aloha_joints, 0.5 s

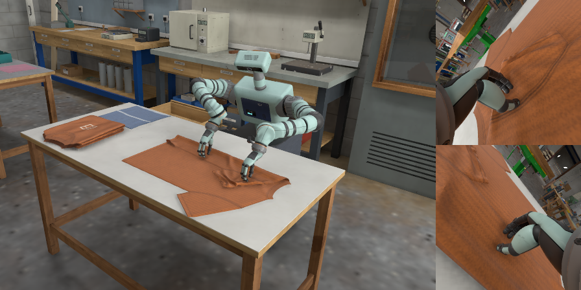R joints 129 28 -99 72 -124 75 -122, 685 52 816, 0 0 -100, 100 -1 0, 24, tips 13 22 105, 18 58 105, 3 58 106. L joints 102 71 -74 73 96 -66 48, 746 330 816, 0 0 -100, -100 1 0, 24, tips 13 -22 104, 18 -59 105, 3 -58 105. Torso joints 71. Base. Camera 1951 1064 1575, -73 -55 -40, -61 79 3
[1.774, 1.245, -1.284, 1.279, 1.677, -1.146, 0.842, 0.30, 0.013, -0.022, 0.104, 0.018, -0.059, 0.105, 0.003, -0.058, 0.105, 2.256, 0.490, -1.736, 1.252, -2.170, 1.307, -2.123, 0.30, 0.013, 0.022, 0.105, 0.018, 0.058, 0.105, 0.003, 0.058, 0.106, 0.071, 0.000, 0.000, 0.000]

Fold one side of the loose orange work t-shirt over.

[1.768, 1.338, -1.313, 1.432, 1.658, -1.131, 0.919, 0.07, 0.014, -0.032, 0.102, 0.018, -0.051, 0.104, 0.003, -0.051, 0.105, 2.266, 0.503, -1.743, 1.321, -2.189, 1.321, -2.069, 0.31, 0.013, 0.021, 0.104, 0.018, 0.058, 0.105, 0.003, 0.057, 0.105, 0.071, 0.000, 0.000, 0.000]
